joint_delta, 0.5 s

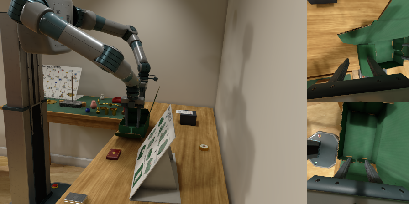R joints 66 5 -112 85 67 -60 -4, 494 84 81, 0 11 -99, 100 5 0, 55. L joints 76 55 -120 104 73 -46 59, 493 334 118, 1 -14 -99, 6 -99 14, 70. Torso joints 916. Base. Camera 821 -1318 610, -14 95 -26, 98 16 6

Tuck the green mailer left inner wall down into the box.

R494498497491499504496501 L466417497472423450611486
